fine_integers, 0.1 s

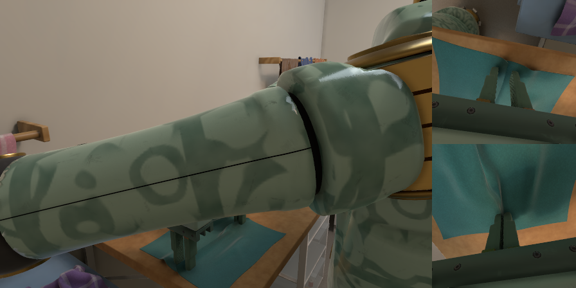R 387 -52 873, 0 -1 -100, 100 -1 0, 2. L 392 146 875, 0 -1 -100, 100 -3 0, 20. Base. Camera 56 492 1238, 57 -78 -26, -81 -59 -1
38712,-5172,87340,22308,22062,-62,210,39156,14594,87461,22453,21880,-134,2041,0,0,0

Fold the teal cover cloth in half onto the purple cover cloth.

38650,-5271,86904,22341,22049,-112,0,39464,14552,87369,22460,21883,-130,2040,1,27,0
